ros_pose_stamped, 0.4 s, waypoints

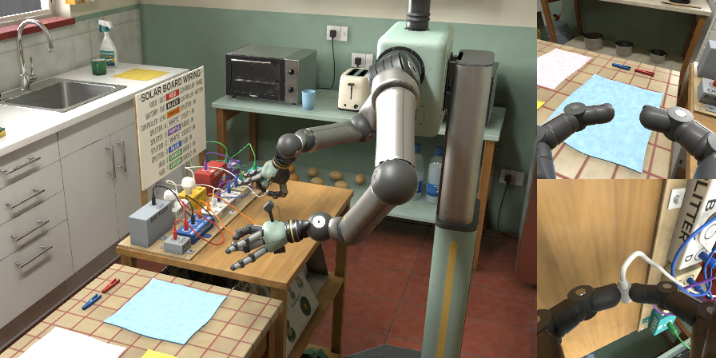R 503 -32 85, 43 -29 -86, 90 6 43, 6, tips 0 -14 129, 23 91 139, 0 10 131, -23 91 139. L 426 457 158, 94 26 -21, 26 -96 -1, 20, tips 0 20 129, 23 -100 131, 0 -18 131, -23 -102 129. Base. Camera -149 1865 947, 30 -88 -37, -95 -32 1
right_pose: {position: {x: 0.5029, y: -0.0322, z: 0.0855}, orientation: {x: 0.684, y: 0.678, z: 0.053, w: 0.262}}
right_gripper: {position: 0.0057}
right_thumb: {thumb_x: 0.0000, thumb_y: -0.0139, thumb_z: 0.1289}
right_index: {index_x: 0.0230, index_y: 0.0908, index_z: 0.1389}
right_middle: {middle_x: 0.0000, middle_y: 0.0095, middle_z: 0.1306}
right_ring: {ring_x: -0.0230, ring_y: 0.0908, ring_z: 0.1388}
left_pose: {position: {x: 0.4264, y: 0.4574, z: 0.1584}, orientation: {x: -0.773, y: -0.101, z: -0.621, w: 0.088}}
left_gripper: {position: 0.0198}
left_thumb: {thumb_x: 0.0000, thumb_y: 0.0200, thumb_z: 0.1286}
left_index: {index_x: 0.0230, index_y: -0.1003, index_z: 0.1313}
left_middle: {middle_x: 0.0000, middle_y: -0.0175, middle_z: 0.1307}
left_ring: {ring_x: -0.0230, ring_y: -0.1024, ring_z: 0.1289}
base: {forward: 0.0000, left: 0.0000, turn_left: 0.000}

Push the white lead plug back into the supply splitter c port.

right_pose: {position: {x: 0.5234, y: -0.0305, z: 0.1055}, orientation: {x: 0.728, y: 0.624, z: 0.175, w: 0.221}}
right_gripper: {position: 0.0000}
right_thumb: {thumb_x: 0.0000, thumb_y: -0.0079, thumb_z: 0.1259}
right_index: {index_x: 0.0230, index_y: 0.0882, index_z: 0.1405}
right_middle: {middle_x: 0.0000, middle_y: -0.0005, middle_z: 0.1246}
right_ring: {ring_x: -0.0230, ring_y: 0.0882, ring_z: 0.1405}
left_pose: {position: {x: 0.4260, y: 0.4575, z: 0.1583}, orientation: {x: -0.773, y: -0.101, z: -0.621, w: 0.088}}
left_gripper: {position: 0.0201}
left_thumb: {thumb_x: 0.0000, thumb_y: 0.0202, thumb_z: 0.1295}
left_index: {index_x: 0.0230, index_y: -0.1022, index_z: 0.1293}
left_middle: {middle_x: 0.0000, middle_y: -0.0176, middle_z: 0.1308}
left_ring: {ring_x: -0.0230, ring_y: -0.1023, ring_z: 0.1293}
base: {forward: 0.0000, left: 0.0002, turn_left: 0.000}
